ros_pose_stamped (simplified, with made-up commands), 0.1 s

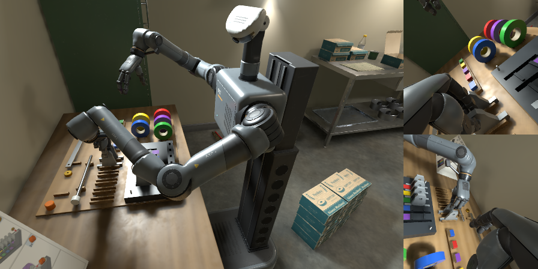R 463 -303 262, 0 0 -100, 75 66 0, 96, tips 17 -13 122, 29 106 123, 6 107 125, -13 41 67. L 592 -66 90, 0 -4 -100, 6 100 -4, 7, tips 17 -33 124, 24 -57 125, 6 -56 125, -13 -40 67. Base. Camera 394 718 673, -20 -80 -56, -97 23 2
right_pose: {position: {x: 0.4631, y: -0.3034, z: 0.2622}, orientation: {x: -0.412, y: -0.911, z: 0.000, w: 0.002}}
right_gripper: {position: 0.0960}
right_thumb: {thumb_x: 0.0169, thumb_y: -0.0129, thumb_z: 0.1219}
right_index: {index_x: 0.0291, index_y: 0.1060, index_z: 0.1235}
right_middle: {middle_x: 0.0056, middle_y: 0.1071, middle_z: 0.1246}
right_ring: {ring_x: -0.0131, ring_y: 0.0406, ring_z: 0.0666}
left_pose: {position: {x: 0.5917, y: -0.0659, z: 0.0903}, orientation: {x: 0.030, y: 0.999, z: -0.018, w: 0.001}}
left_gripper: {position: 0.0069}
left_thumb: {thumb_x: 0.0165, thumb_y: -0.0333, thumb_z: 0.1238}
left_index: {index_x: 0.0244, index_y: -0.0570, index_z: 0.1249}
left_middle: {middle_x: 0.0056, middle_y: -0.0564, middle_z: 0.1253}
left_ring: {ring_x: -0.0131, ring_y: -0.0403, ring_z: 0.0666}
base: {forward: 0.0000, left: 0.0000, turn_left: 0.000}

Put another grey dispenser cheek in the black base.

right_pose: {position: {x: 0.4631, y: -0.3033, z: 0.2622}, orientation: {x: -0.412, y: -0.911, z: 0.000, w: 0.002}}
right_thumb: {thumb_x: 0.0168, thumb_y: -0.0127, thumb_z: 0.1219}
right_index: {index_x: 0.0291, index_y: 0.1059, index_z: 0.1235}
right_middle: {middle_x: 0.0056, middle_y: 0.1070, middle_z: 0.1246}
right_ring: {ring_x: -0.0129, ring_y: 0.0401, ring_z: 0.0671}
left_pose: {position: {x: 0.5909, y: -0.0662, z: 0.1002}, orientation: {x: 0.030, y: 0.999, z: -0.018, w: 0.001}}
left_gripper: {position: 0.0000}
left_thumb: {thumb_x: 0.0195, thumb_y: -0.0563, thumb_z: 0.1158}
left_index: {index_x: 0.0234, index_y: -0.0470, index_z: 0.1209}
left_middle: {middle_x: 0.0056, middle_y: -0.0494, middle_z: 0.1203}
left_ring: {ring_x: -0.0131, ring_y: -0.0403, ring_z: 0.0637}
